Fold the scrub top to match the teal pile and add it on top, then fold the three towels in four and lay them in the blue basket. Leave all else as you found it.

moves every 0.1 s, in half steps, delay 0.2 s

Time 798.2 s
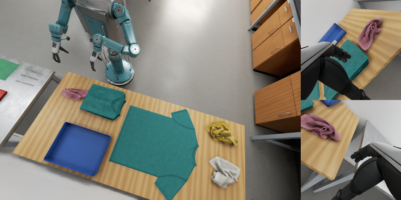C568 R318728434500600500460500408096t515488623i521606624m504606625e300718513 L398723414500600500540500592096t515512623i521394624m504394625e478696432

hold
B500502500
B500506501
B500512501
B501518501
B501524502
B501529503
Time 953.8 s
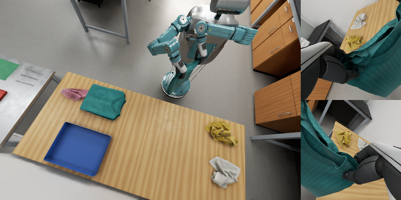C568 R560676366500600501576501435004t517542625i521561626m504562625e519677426 L598676400499600500444499583005t519455624i521428624m505442630e655626409

B497478506
B497474508
L499500502 B497470509
B497466510
B496463511
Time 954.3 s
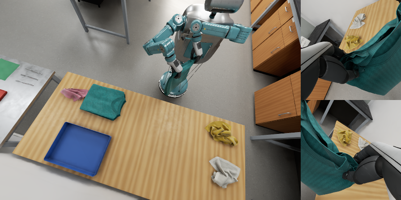C568 R552676367500600500577500437004t517542625i521561626m504562625e509677425 L590676402499600500443499582005t519455624i521428624m505442630e647626412

B495459512
B495456513
B495453514
B495449514
B495446515
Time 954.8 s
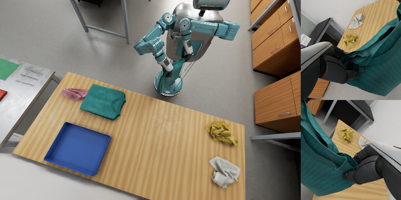C568 R536676368500600500580501440004t517542625i521561626m504562625e491677424 L572676404499600500439499579005t519455624i521428624m505442630e628626417

B494443517
B494441518
B494439518
B494437518
B494434519
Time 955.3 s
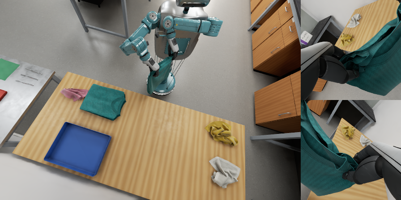C568 R513676367500600500584501445004t517542625i521561626m504562625e464677421 L547676406499600500434499575005t519455624i521428624m505442630e602626423

B493432519
B493431520
B493430521
B493429521
B493428521
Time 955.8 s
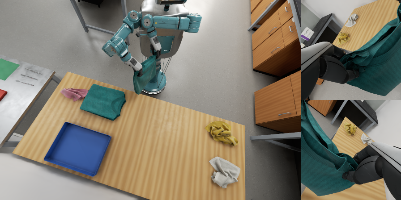C568 R485676366500600500588500452004t517542625i521561626m504562625e433677416 L516676407499600500429499570005t519455624i521428624m505442630e570626427

B493428521
B493428521
B493428521
B493428521
B493428521
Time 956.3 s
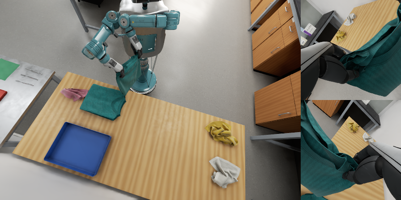C568 R455676361500600500591500459004t517542625i521561626m504562625e399677407 L482676405499600500423499564005t519455624i521428624m505442630e535626430

B493429520
B493430520
B494431520
B494433520
B493435519
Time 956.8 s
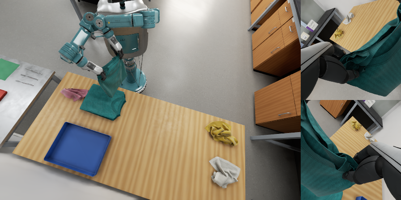C568 R426676354500600500594500467004t517542625i521561626m504562625e366677395 L450676400499600500418499558005t519455624i521428624m505442630e500626429

B493437518
B494438518
B494441517
B494444516
B495447516
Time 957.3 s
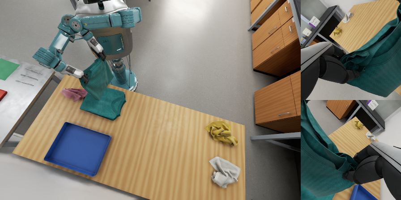C568 R400676346500600500597500474004t517542625i521561626m504562625e338677382 L420676394499600500414500551005t519455624i521428624m505442630e468626426

B495449515
B495452514
B495456513
B496460512
B496463510
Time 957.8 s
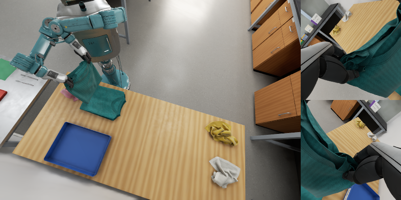C568 R380676338500600500598500480004t517542625i521561626m504562625e315677370 L397676386499600500411499546005t519455624i521428624m505442630e443626422

B497467509
B497471509
B497475508
B497478506
B498482505
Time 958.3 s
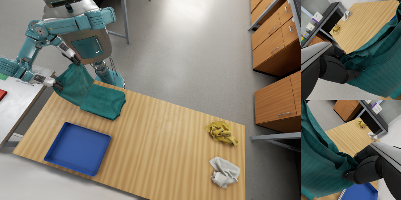C568 R366676332500600500599500484004t517542625i521561626m504562625e300677362 L381676381499600500409500542005t519455624i521428624m505442630e426626418

B499487504
B499492502
B499496501
hold
hold
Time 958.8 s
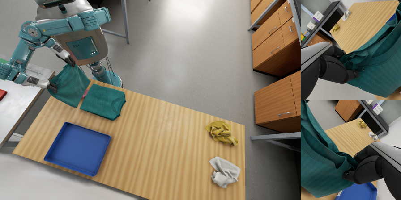C568 R360676329500600500599500486004t517542625i521561626m504562625e294677358 L374676378499600500409500541005t519455624i521428624m505442630e418626416

hold
hold
hold
hold
hold
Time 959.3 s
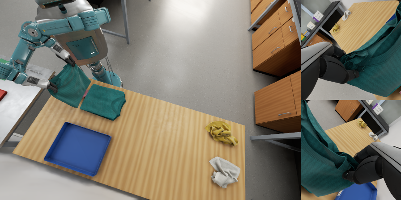C568 R360676329500600500599500486004t517542625i521561626m504562625e293677358 L375676378499600500409499541005t519455624i521428624m505442630e418626417

hold
hold
hold
hold
hold
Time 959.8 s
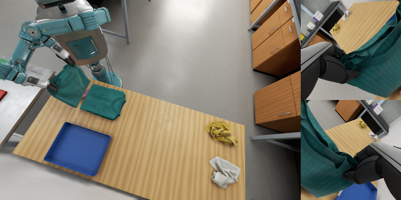C568 R360676329500600500599500486004t517542625i521561626m504562625e293677358 L374676378499600500409499541005t519455624i521428624m505442630e418626417

hold
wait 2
R500500500
R503506502 L503506502
R506514502 L506514502e505494504
R510524503 L510524503e505488506
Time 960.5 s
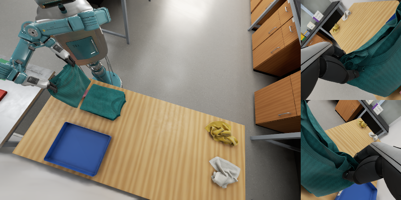C568 R360676329500600500599500486004t517542625i521561626m504562625e293677358 L374676378499600500409499541005t519455624i521428624m505442630e418626417

R512530504 L512530504e508494503
R512534504 L512532504
R512534501 L512534501
R510534500499500502500 L510534500502500501500
R508536499499500504500 L508534499503500502500
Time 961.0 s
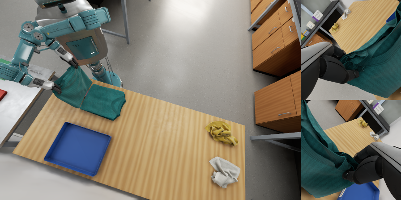C568 R363683330500600500599500486004t517542625i521561626m504562625e293681359 L377683379499600500409500541005t519455624i521428624m505442630e420625417

R508534499501500506500 L508534499504500505500
R511534498501500506500 L511534498502500507500e523526489
R518530496501500506500 L518532496502500507500e526528489
R522528494501500506500 L522528494504500505500
R525524493501500506500 L525524493504500505500
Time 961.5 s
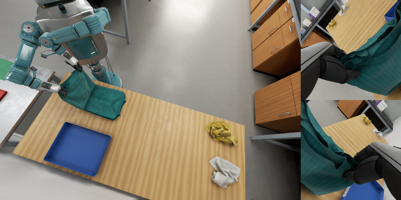C568 R365692329496600501599504486004t517542625i521561626m504562625e294685360 L379692379496600502409496541005t519455624i521428624m505442630e424630414

R525524493500500507500 L526524495501500506500
R528522493500500507500 L528524493501500506500
R528522493501500506500 L528522493504500505500e536524499
R528524493501500506500 L528522493504500505500e534528498
R526526492500500507500 L528524493502500507500e534532498
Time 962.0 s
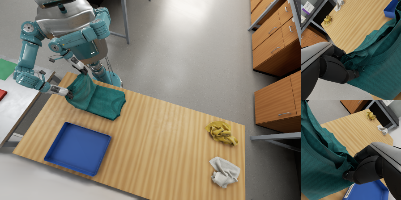C568 R372699328490599501598510485004t517542625i521561626m504562625e300686359 L386700377491599504409490541005t519455624i521428624m505442630e432635414

R526524495500500507500 L526526495502500507500e534530501
R526524495501500506500 L526526495502500507500
R526524495501500506500 L525526493504500505500
R526524495501500506500 L526524492502500504500
R526526495501498506500 L526524495501500506500
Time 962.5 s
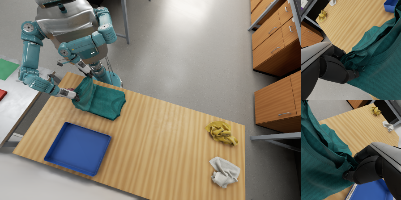C568 R379706326484599503598517486004t517542625i521561626m504562625e308686358 L393706375485599507410483541005t519455624i521428624m505442630e442643414

R526524492500500507500 L526524495502500507500
R526524492500500507500 L528524493504500505500
R526524495501500506500 L528526493504500505500
R526526495501500506500 L526524495502498507500
R526526495499500504500 L526524495502500507500
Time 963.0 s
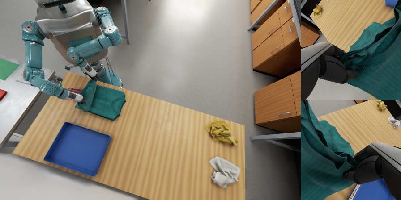C568 R386713324478597503596523486004t517542625i521561626m504562625e317686358 L400713374480598510411478540005t519455624i521428624m505442630e449648415

R526524495498500506500 L526526495501500506500e526528509
R525524493500500507500 L525526493501500506500
R526524495501500506500 L525526493504500505500
R526526495501500506500 L526526495504500505500
R525526493501500506500 L526526495502500507500
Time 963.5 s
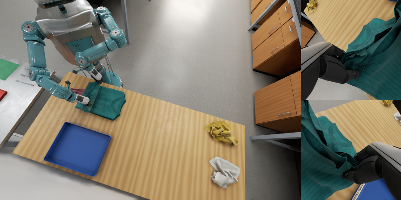C568 R392720323472596504595528486004t517542625i521561626m504562625e326685359 L407720372474596511413472540005t519455624i521428624m505442630e456654418

R525524493501500506500 L526524495
R521520495499500504500 L521520495502500504500
R514514498499500504500 L512514497
R507506498 L507506498500500503500
L503502500
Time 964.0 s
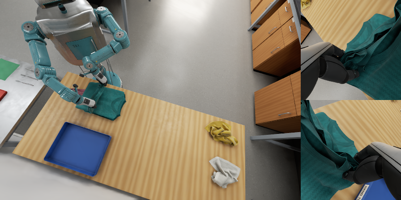C568 R399726321467594505593533486004t517542625i521561626m504562625e336683362 L413726371470594514414467539005t519455624i521428624m505442630e461658420

hold
hold
hold
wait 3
R497500500
L497500500 B501501500
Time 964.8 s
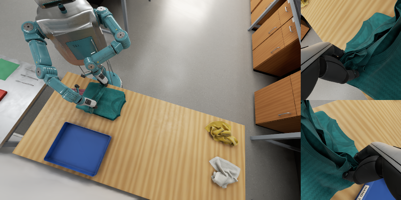C568 R400727321466594505593534486004t517542625i521561626m504562625e338682362 L414727370469594514414466539005t519455624i521428624m505442630e461659421

R494500501 L492500501 B502502501
R490500503 L490500503 B503503501
R488500503 L488500503 B504504502
R483500502 L485500504 B505504502
R480500503 L483500502 B505505502
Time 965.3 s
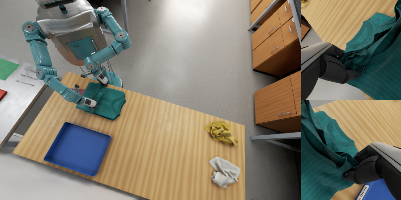C568 R400727321466594505593534487004t517542625i521561626m504562625e337683361 L414727370469594514414466539005t519455624i521428624m505442630e462659420

R478500503500502500500 L480500503500502500500 B506506502
R475500507 L478500506 B507506503
R472502507 L475500507 B508507503
R471500506502502501500 L474500505 B509508503
R470500507 L472500507500502500500 B509508504
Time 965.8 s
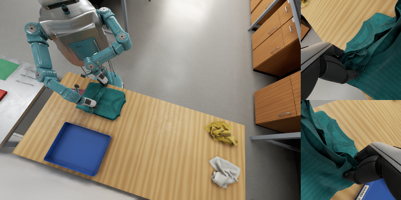C568 R400727321466594504593534487004t517542625i521561626m504562625e335686358 L414727370469594514414466539005t519455624i521428624m505442630e464660418

R467500508 L470500507 B509509504
R464500508500502500500 L467500508500502500500e477492488 B510510504
R464500508 L467500508e477494488 B511510504
R462500507 L465500507502502501500 B511510505
R460502507500502500500 L464500508 B511510505
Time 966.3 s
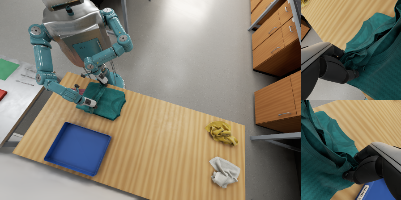C568 R400727321466594505593534486004t517542625i521561626m504562625e334690355 L414727370469594514414466539005t519455624i521428624m505442630e466659414

R460498507 L464498508500502500500 B512511504
R460500510502502501500 L461500509 B512511504
R460500510502502501500 L464500508500502500500 B512511505
R458500509 L464500508500502500500 B512511505
R458500509500502500500 L461500509500502500500 B512511505
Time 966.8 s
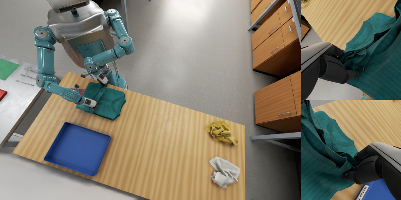C568 R400727321466594505593534486004t517542625i521561626m504562625e333693351 L414727370469594514414466538005t519455624i521428624m505442630e469660409

R458500509 L461500509500502500500 B512511505
R458500509500502500500 L461500509 B512511505
R461500509502502501500 L464500508500502500500 B511511504
R461500509502502501500 L464500508 B511510504
R461500509 L466500509500502500500 B511510505
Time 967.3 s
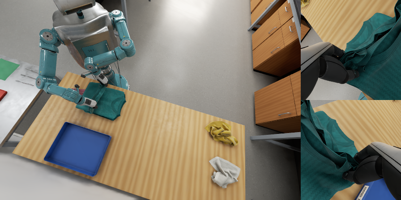C568 R400727321466594504593534486004t517542625i521561626m504562625e332695349 L414727370469594514414466538005t519455624i521428624m505442630e471661405

R462500507500502500500 L467500508 B511510505
R467500508 L470500507502502501500 B510509504
R470500507 L470500507 B509508503
R468500506500502500500 L471498506500502500500e475494494 B509508503
R471500506 L474498505 B508508503
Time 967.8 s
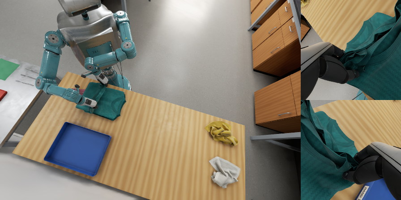C568 R400727321466594504593534487004t517542625i521561626m504562625e332695348 L415727370469594514414465538005t519455624i521428624m505442630e473662402

R475500507 L478500503 B507507503
R476498505502502501500e475490504 L479500505 B507506503
R478500503 L479500505500502500500 B506506503
R482500504 L485500504 B505505502
R486500505 L486500505 B505504502
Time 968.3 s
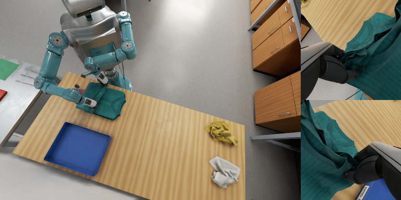C568 R400727321466594505593534486004t517542625i521561626m504562625e331693347 L414727370469594514414466538005t519455624i521428624m505442630e474661400

R488500503 L488500503 B504503501
R490500500 L492500501 B502502501
B501502501
R496500502 L498500503
L499500502
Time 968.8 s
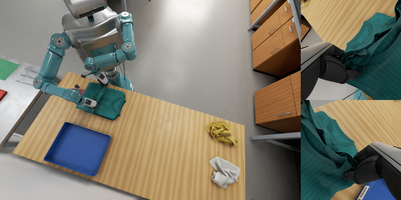C568 R400727321466594505593534487004t517542625i521561626m504562625e331692347 L414727370469594514414466538005t519455624i521428624m505442630e474662399

hold
hold
hold
R506502499500500503500 L506502499502500501500
R512506497 L512506497502500504500e518520503
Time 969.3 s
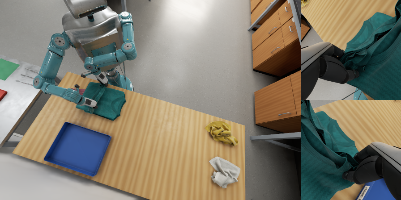C568 R400727321466594505593534487004t517542625i521561626m504562625e331692347 L414727371469594514414466538005t519455624i521428624m505442630e474662399

R522510494501500506500 L522512494501500506500e528536506
R528514493500500507500 L526514492502500507500e533542509
R528516493500500507500 L528516493502500507500e532540511
R526516492500500507500 L528516493502500507500e532530511
R526516492500500507500 L526518492502500507500
